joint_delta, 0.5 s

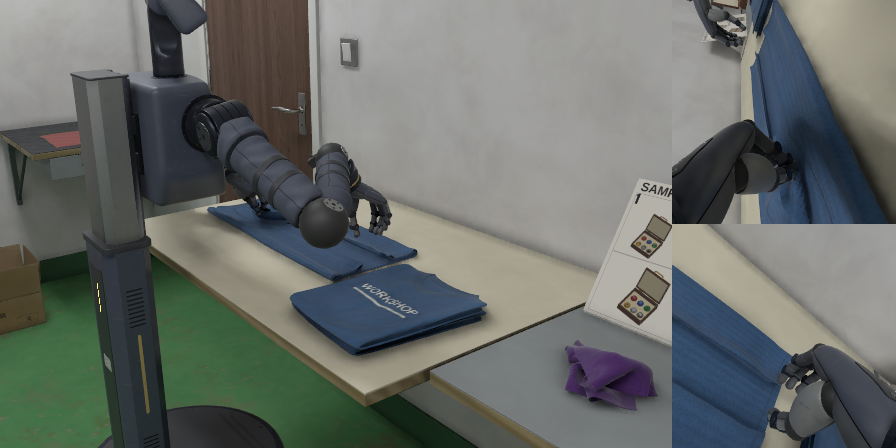R joints 10 66 -23 140 35 -80 55, 405 -268 892, -1 -1 -100, 100 0 -1, 33, tips 15 23 124, 21 70 125, 4 71 125, -13 71 122, -28 73 109. L joints 55 75 -97 142 13 -39 11, 362 180 841, 49 13 -86, -25 97 0, 0, tips 16 -43 125, 24 -53 127, 4 -44 124, -13 -47 121, -28 -49 110. Torso joints 677. Base. Camera -634 -1620 1489, 55 77 -32, 81 -58 -2

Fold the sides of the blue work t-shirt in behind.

R500500500500500500500499t500500500i500500500m500501500r500500500l500500500 L463491504503426476543501t500488495i496507497m500495500r500495501l499495500 B500500500
